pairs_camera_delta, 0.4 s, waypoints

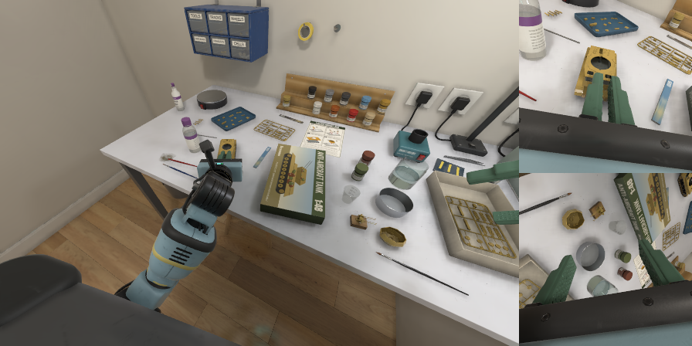R 362 38 283, -49 28 83, -67 -73 -15, 78. L -105 -56 569, -3 -50 87, 100 -1 2, 8. Base. Head 16 46. Camera 429, 0 -69 -72

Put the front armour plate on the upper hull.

R: position x=+0 y=+0 z=+0 | L: position x=+0 y=-1 z=+3 rotation rx=-0.1 ry=+0.0 rz=+0.0 grip=-1 | base forward=+0 left=+0 turn_left=+0.0
